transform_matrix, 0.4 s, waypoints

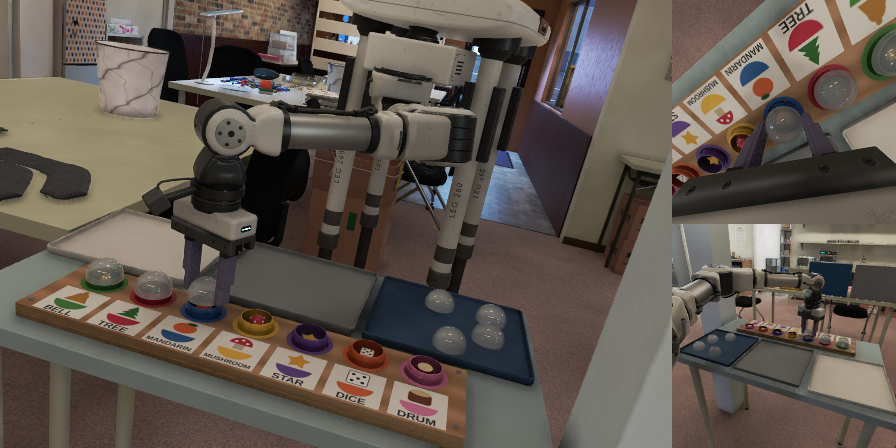R 845 -1 56, 0 0 -100, -12 -99 0, 49. Base. Camera 1405 417 411, -87 -38 -32, -45 88 17
matrix: 0.993 -0.121 0.003 0.845 -0.121 -0.993 0.002 -0.001 0.003 -0.002 -1.000 0.056; gripper: 0.049
base: 0.000 0.000 0.000

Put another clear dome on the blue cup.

matrix: 0.993 -0.121 0.004 0.845 -0.121 -0.993 0.002 -0.001 0.003 -0.002 -1.000 0.051; gripper: 0.048
